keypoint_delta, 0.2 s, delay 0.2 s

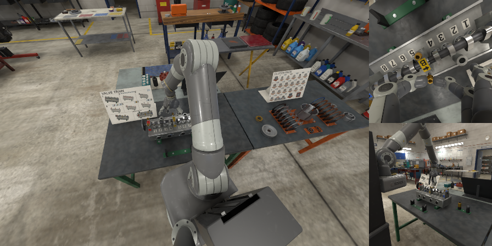R -91 758 621, 0 100 0, -94 0 33, 9, tips 0 -18 157, 30 100 174, 0 14 160, -30 103 173. Base. Head -26 55. Camera 959, 0 82 58, 100 0 0

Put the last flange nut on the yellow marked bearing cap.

R500505499492500503509499497t500503499i500500500m500495498r500500500 B500500500 E501500
